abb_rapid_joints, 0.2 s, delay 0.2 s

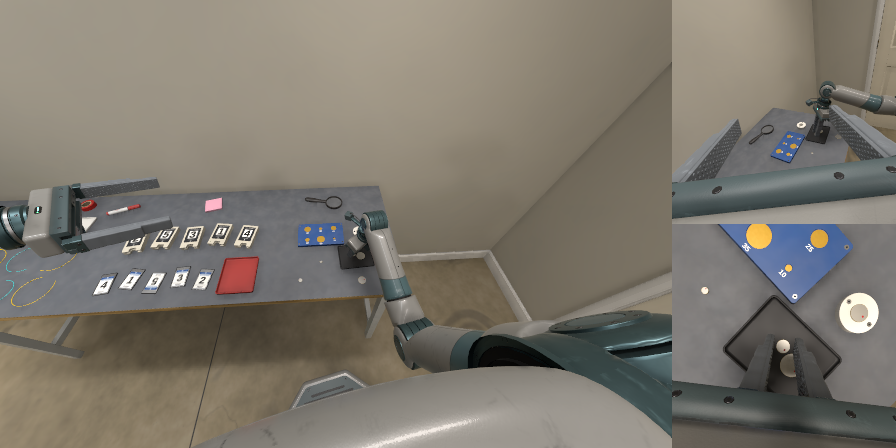R joints 13 1 0 97 9 -96 155, 591 -213 19, 24 13 -96, 46 -89 0, 28. L joints 18 47 7 118 109 -71 142, 543 257 469, 35 -90 -26, -93 -36 -3, 128. Torso joints 927. Camera 129 -17 798, 62 -16 -77, -25 -97 0
T_ROB_R: MoveAbsJ [13.2,1.3,-0.3,97.1,8.6,-96.3,154.6], vmax, fine, tool0;
T_ROB_R: g_MoveTo 28.1;
T_ROB_L: MoveAbsJ [18.4,47.1,7.2,118.3,108.5,-71.2,142.1], vmax, fine, tool0;
T_ROB_L: g_MoveTo 128.0;
Set_torso [927.2];

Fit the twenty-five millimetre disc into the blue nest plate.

T_ROB_R: MoveAbsJ [18.6,2.5,2.7,96.0,9.9,-97.8,155.5], vmax, fine, tool0;
T_ROB_R: g_MoveTo 20.1;
T_ROB_L: MoveAbsJ [18.5,47.1,7.1,118.2,108.5,-71.2,142.1], vmax, fine, tool0;
